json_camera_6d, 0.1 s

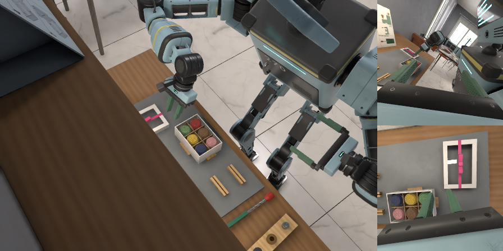R -55 -47 1357, -27 69 67, -69 -62 37, 32. L 337 24 1090, -70 -57 42, 66 -75 9, 110. Camera 1232, 3 -54 -84
{"right": {"position": [-0.055, -0.047, 1.357], "rotation": [-0.674, 0.356, -0.648, -0.687, -0.625, 0.371], "gripper": 0.032}, "left": {"position": [0.337, 0.024, 1.090], "rotation": [-0.262, -0.341, -0.903, 0.660, -0.746, 0.090], "gripper": 0.110}}

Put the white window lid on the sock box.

{"right": {"position": [-0.108, -0.052, 1.360], "rotation": [-0.740, 0.293, -0.606, -0.606, -0.681, 0.411], "gripper": 0.032}, "left": {"position": [0.337, 0.024, 1.090], "rotation": [-0.262, -0.341, -0.903, 0.660, -0.746, 0.090], "gripper": 0.110}}
